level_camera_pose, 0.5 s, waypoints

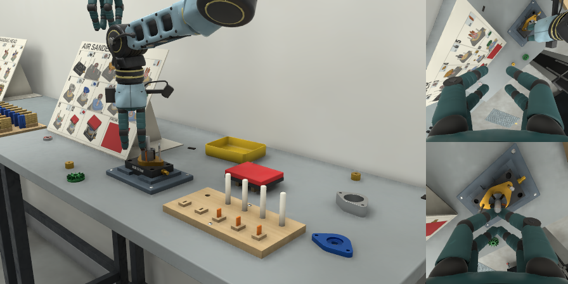R -177 292 958, -1 100 1, 16 1 -99, 0, tips 19 -6 131, 19 8 130, -19 6 131, -19 -5 131. L -253 46 1123, 0 100 0, -9 0 -100, 28, tips 18 22 131, 19 -22 131, -19 -22 131, -19 22 131. Base. Camera 1258, 0 29 96, 100 1 0
R456573489499600501516501401000t500500500i500500500m500500500r500500500 L437511531500600500491500400028t500500500i500500500m500500500r500500500 B500500500

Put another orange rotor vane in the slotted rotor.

R456573489499600501516501401006t500495500i500505500m500505501r500495501 Lt500499499i500500499
